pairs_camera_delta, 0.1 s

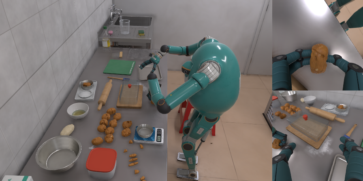R 81 -166 1886, -66 75 0, -53 -47 71, 120, tips 0 -69 146, 12 68 147, -12 68 147. L 145 88 1764, 14 75 65, 68 40 -61, 24, tips 0 23 128, 12 -19 129, -12 -18 130. Base. Camera 1078, -1 -83 -56

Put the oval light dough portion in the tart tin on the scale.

R: position x=+0 y=+0 z=+0 grip=-1 thumb thumb_x=+0 thumb_y=+0 thumb_z=+0 index index_x=+0 index_y=+0 index_z=+0 middle middle_x=+0 middle_y=-1 middle_z=+0 | L: position x=+0 y=-16 z=-11 grip=-4 thumb thumb_x=+0 thumb_y=-2 thumb_z=+0 index index_x=+0 index_y=+2 index_z=+0 middle middle_x=+0 middle_y=+2 middle_z=-1 | base forward=+0 left=+0 turn_left=+0.0
